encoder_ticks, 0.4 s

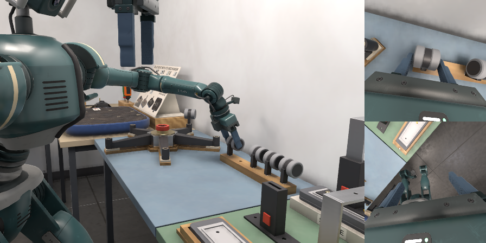R joints 151 46 -117 105 -47 100 -127, 359 -212 385, 0 0 -100, 0 -100 0, 110. L joints 69 69 -77 93 -120 70 -120, 533 458 72, 38 22 -90, 52 -85 1, 59. Torso joints 318. Base. Camera 500 -742 391, -13 97 -20, 99 13 1
3764,2567,718,3243,1517,3180,602,110,2837,2832,1173,3105,682,2840,683,59,318,0,0,2048

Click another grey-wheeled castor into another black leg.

3764,2567,717,3243,1517,3180,602,110,2831,2825,1171,3090,680,2830,678,59,318,0,0,2048
